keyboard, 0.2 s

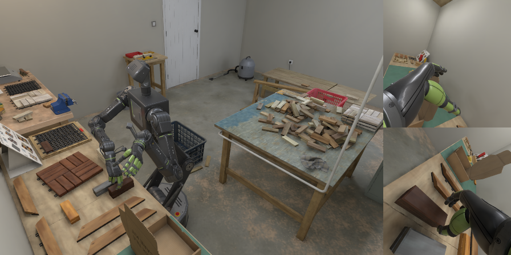R -435 1040 1017, -22 95 -21, 70 0 -72, 60, tips 16 9 124, 24 84 126, 6 85 125, -10 40 66, -21 39 59. L -303 713 792, -64 35 -69, -59 34 73, 96, tips 15 12 123, 21 -106 124, 4 -106 125, -13 -107 122, -28 -104 102. Base. Camera 1126, 1 54 84, 100 -1 0

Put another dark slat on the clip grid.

R> d10 f8 w12 x1 thumb -1 1 0
